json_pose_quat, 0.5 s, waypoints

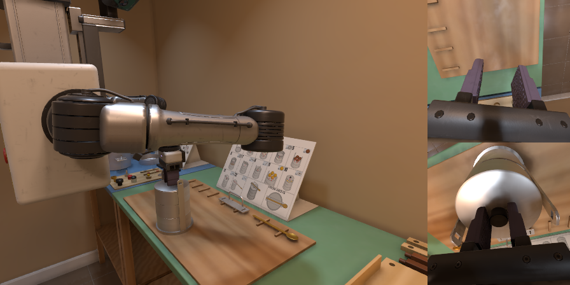R 302 -3 1036, 0 0 -100, 15 99 0, 26. L 379 264 1100, -9 -29 -95, -95 30 0, 42. Base. Camera -31 -741 1331, 55 81 -21, 82 -57 -3
{"right": {"position": [0.302, -0.003, 1.036], "rotation": [0.000, 0.077, 0.997, 0.002], "gripper": 0.026}, "left": {"position": [0.379, 0.264, 1.100], "rotation": [0.126, 0.584, -0.796, 0.091], "gripper": 0.042}, "base": [0.000, 0.000, 0.000]}

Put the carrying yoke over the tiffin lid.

{"right": {"position": [0.303, -0.006, 1.068], "rotation": [0.000, 0.081, 0.997, -0.001], "gripper": 0.032}, "left": {"position": [0.391, 0.240, 1.089], "rotation": [0.121, 0.649, -0.748, 0.076], "gripper": 0.082}, "base": [0.000, 0.000, 0.001]}
